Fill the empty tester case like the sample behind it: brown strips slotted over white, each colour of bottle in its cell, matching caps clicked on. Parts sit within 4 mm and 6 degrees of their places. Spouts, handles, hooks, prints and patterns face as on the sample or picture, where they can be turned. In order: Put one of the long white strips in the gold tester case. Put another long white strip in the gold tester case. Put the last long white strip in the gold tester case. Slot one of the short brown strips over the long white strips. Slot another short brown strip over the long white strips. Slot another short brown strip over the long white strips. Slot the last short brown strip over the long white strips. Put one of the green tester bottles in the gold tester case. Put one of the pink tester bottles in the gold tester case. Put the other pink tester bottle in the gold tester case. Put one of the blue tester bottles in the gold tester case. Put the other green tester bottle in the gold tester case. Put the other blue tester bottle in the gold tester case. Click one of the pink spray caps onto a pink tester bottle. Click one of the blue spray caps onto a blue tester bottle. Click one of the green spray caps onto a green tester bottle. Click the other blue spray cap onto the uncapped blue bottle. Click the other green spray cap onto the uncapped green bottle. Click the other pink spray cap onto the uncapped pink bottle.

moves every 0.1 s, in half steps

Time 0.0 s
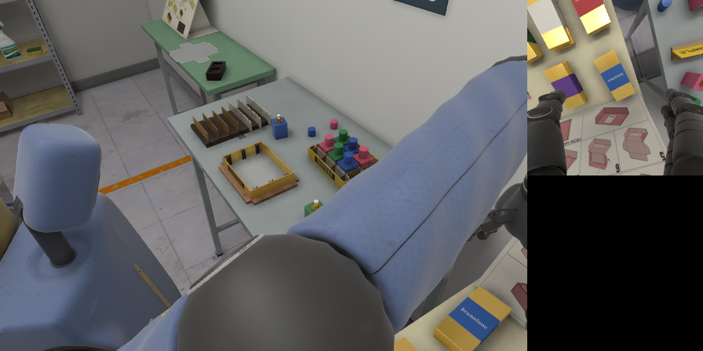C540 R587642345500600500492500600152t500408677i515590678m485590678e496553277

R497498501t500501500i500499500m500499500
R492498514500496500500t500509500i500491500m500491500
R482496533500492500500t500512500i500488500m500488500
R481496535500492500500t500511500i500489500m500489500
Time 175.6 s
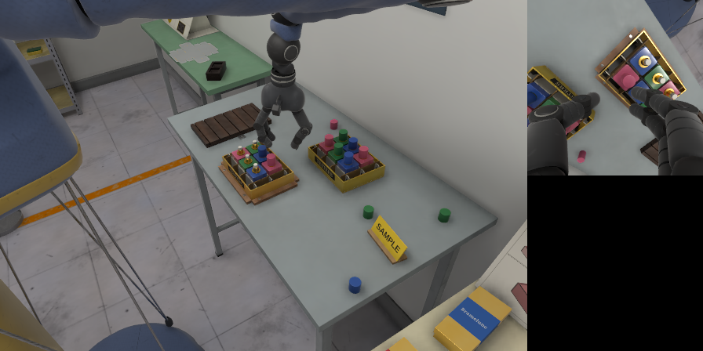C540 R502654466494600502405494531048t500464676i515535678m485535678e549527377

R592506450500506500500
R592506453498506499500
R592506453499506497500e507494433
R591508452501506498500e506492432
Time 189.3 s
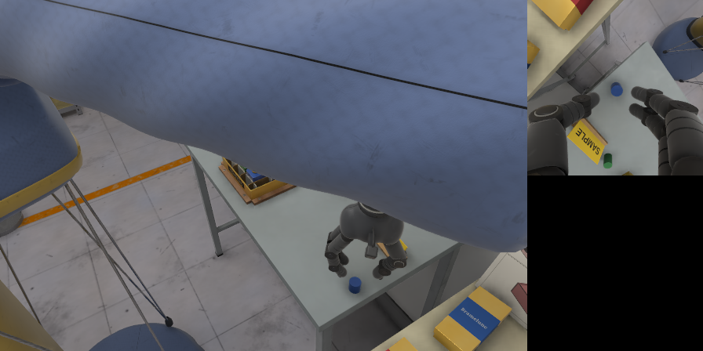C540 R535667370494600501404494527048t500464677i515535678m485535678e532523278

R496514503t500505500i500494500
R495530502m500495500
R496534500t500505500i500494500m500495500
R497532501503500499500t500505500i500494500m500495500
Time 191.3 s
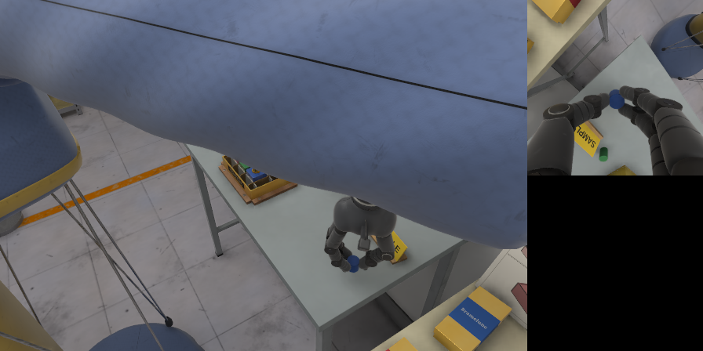C540 R532663374495600503404494527012t500481676i515516678m485516677e532523279

R459440571t500524489i500480491m500483493
R448464586
R442482592m500483493e543504592
R441492593e543502604
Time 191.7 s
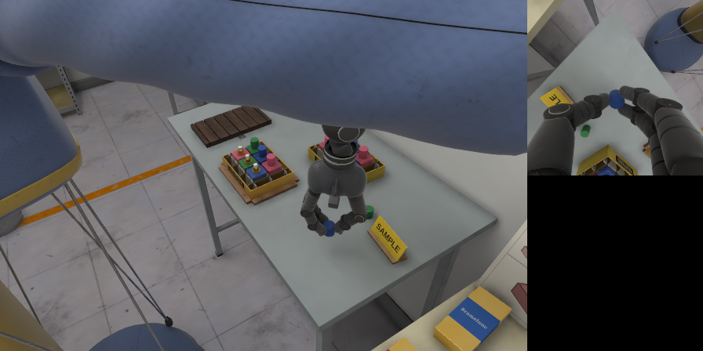C540 R521657393495600502404494527011t500482676i515515678m485516677e540523294

R441496593
R440496592
R438496591
R440496592e523510611
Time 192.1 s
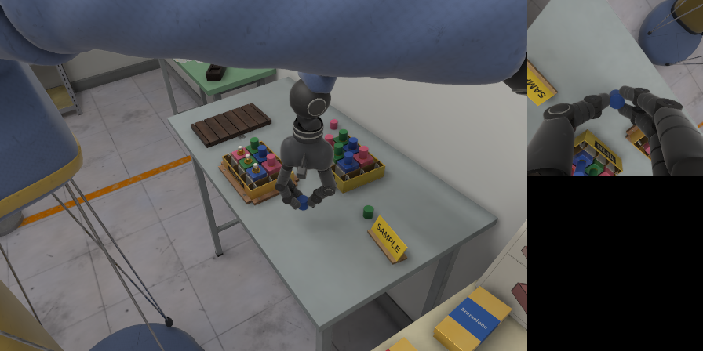C540 R508657414494600502404494527011t500482676i515515678m485516677e548525319

R441498593e518508615
R441498593e512510614
R441498591
R442496592
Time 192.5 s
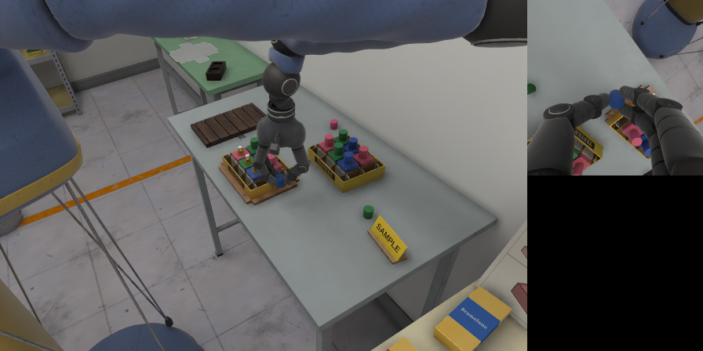C540 R496657435494600502404494527011t500482676i515515678m485516677e551527347

R442496592
R444498585e491512603
R447498578e489506594
R459498562
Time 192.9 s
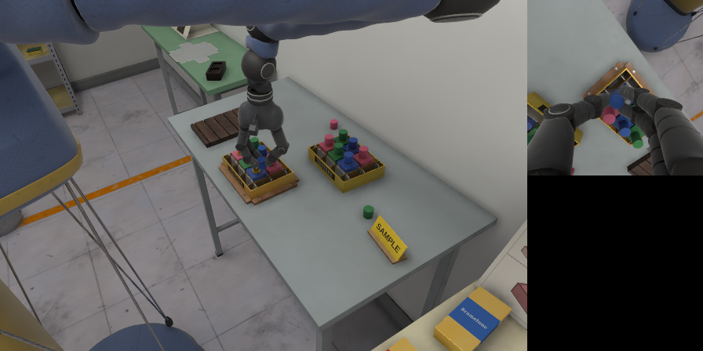C540 R485657454495600502404494527011t500482676i515515678m485516677e549529371

R470498543
R485498519
R495498504
hold
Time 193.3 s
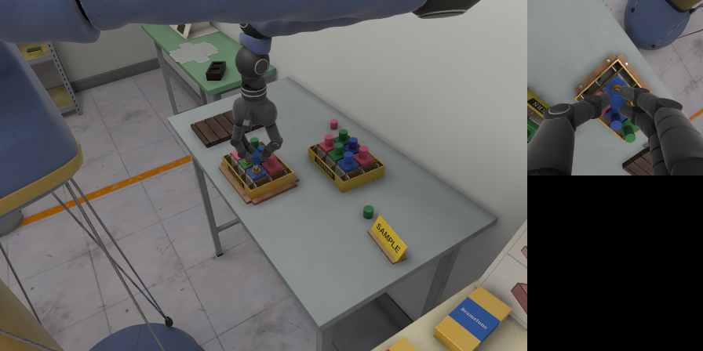C540 R482657458494600502404494527011t500482676i515515678m485516677e548531378

hold
R495500502
R492504502
R493510501
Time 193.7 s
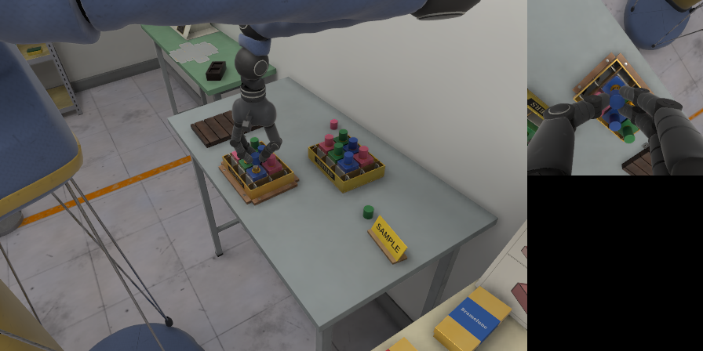C540 R481658458494600502404494527011t500482676i515515678m485516677e548531379

R496514500
R497516501
R497514501
R497514501
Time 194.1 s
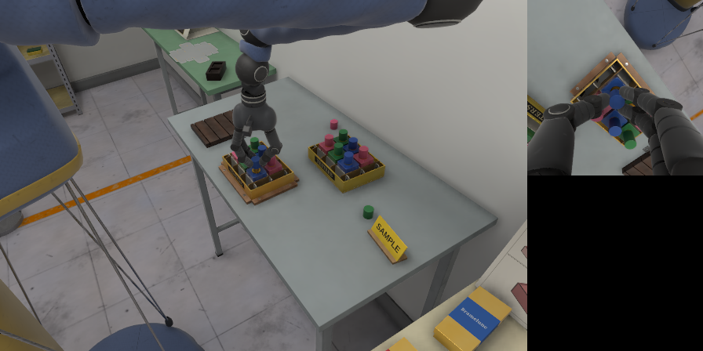C540 R481661458494600502404494527011t500482676i515515678m485516677e548534379

R497516498
R497520498
R497524498
R497516501500500500500
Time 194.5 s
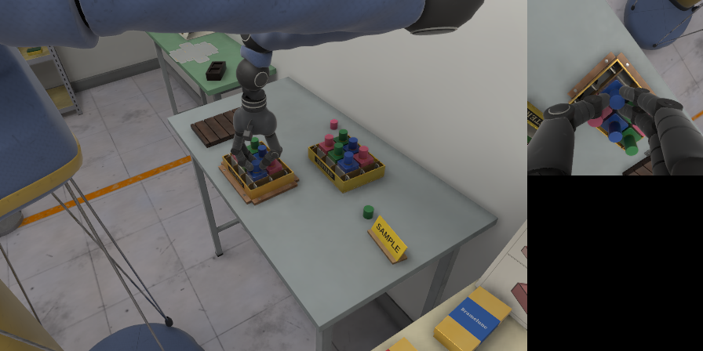C540 R481665458494600502404494527011t500482676i515515677m485516677e547536379

R498514499
R498518499
R498522499
R498524499
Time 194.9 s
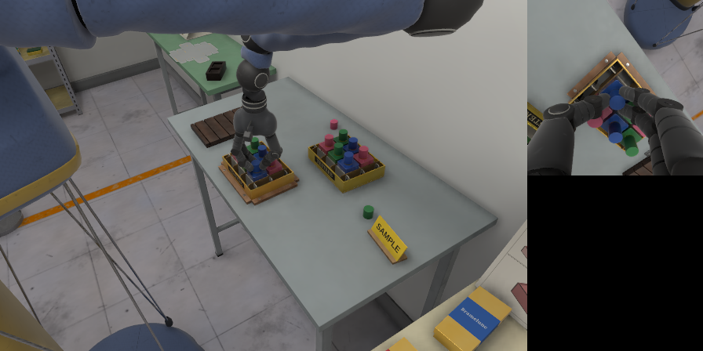C540 R481665458494600502404494527010t500483675i515515677m485515677e547537379

R498524499
Re497512501
hold
hold
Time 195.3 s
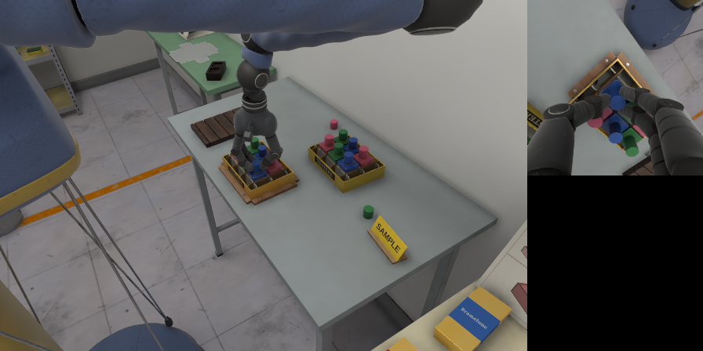C540 R481665458494600502404494527010t500483675i515515677m485515677e547536379

R497524498
R497522498t500517493i500485495m500487495
R497510498t500506498i500495499m500495499
R497500498t500499500i500501500m500501500
R497498498t500498500i500502500m500502500
R496498500t500497500i500503500m500503500
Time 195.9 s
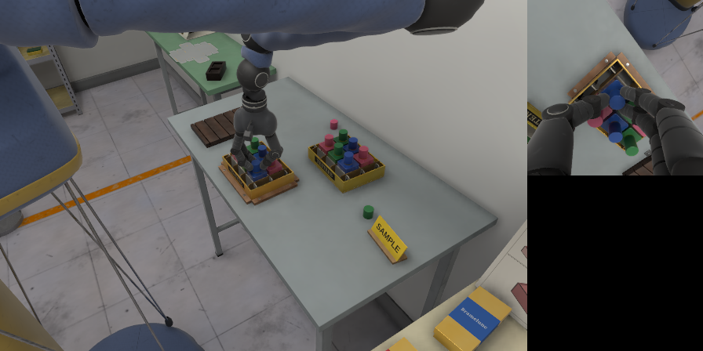C540 R481665458494600502404494527014t500480675i515517677m485518677e547536379

R493496501t500496500i500504500m500504500
Rt500492501i500509501m500509501
Rt500491501i500509501
Rt500494501i500506501
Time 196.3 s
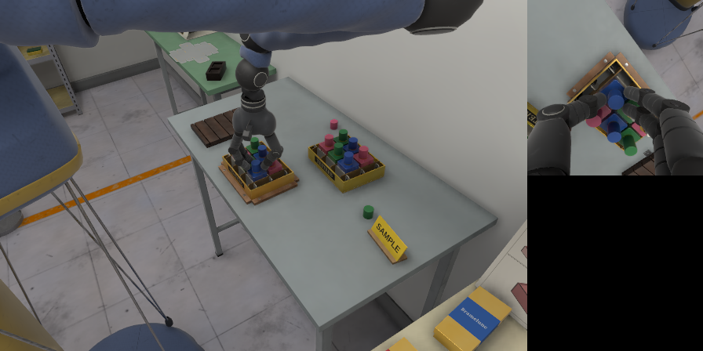C540 R481665458494600502404494527028t500473676i515524678m485525678e547536380

Rt500498501
hold
R496494500t500496500i500505500m500506500
R496476500t500493500i500508500m500508500
R501458498t500493500
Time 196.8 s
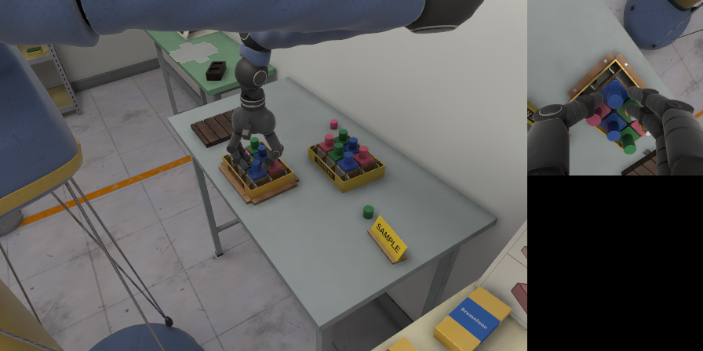C540 R481663458494600502404494527040t500468677i515530678m485531678e547535379

R516456491500498500500e509466475
R536466481500494500500m500502500e513466457
R562482470500492500500e513478434
R581498460500492500500e512486420
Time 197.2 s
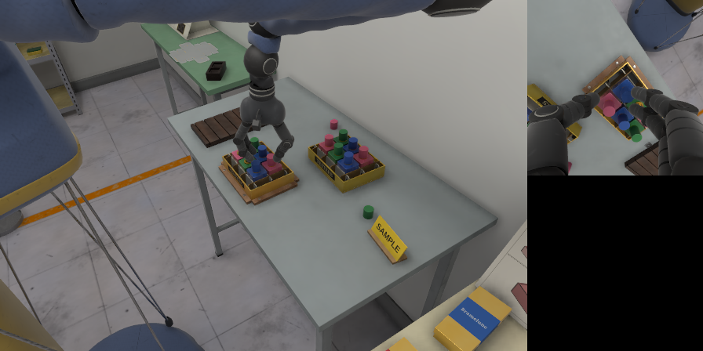C540 R489656454494600502403494524048t500464677i515535678m485535678e550528370

R591508455500492500500
R594514454498490499500
R592518453498490499500
R591518455500490500500e501494432
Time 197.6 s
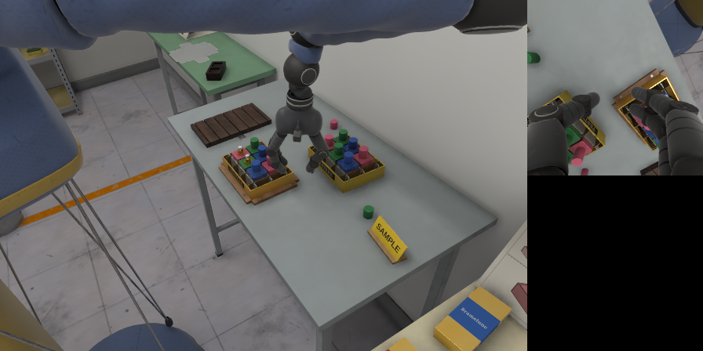C540 R510659443493600501402493516048t500464677i515535678m485535678e551527352

R593516456501490498500
R594516454499490497500
R593518451499492497500
R591516455501492498500e497496452
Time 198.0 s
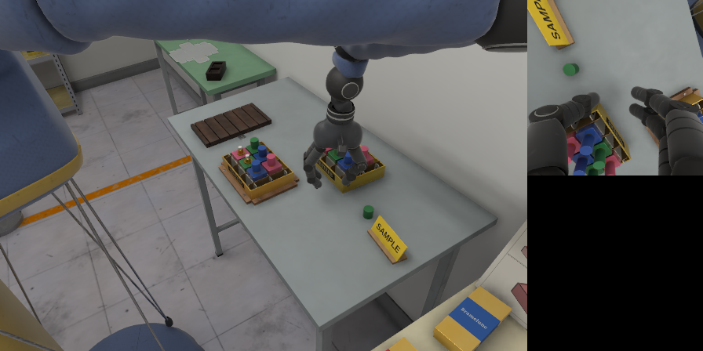C540 R532663433494600500401494509048t500464677i515535678m485535678e551526339

R588516457500490500500e497494464
R581514460498492499500e497498469
R560510469499494497500e497502480
R541504479501496498500
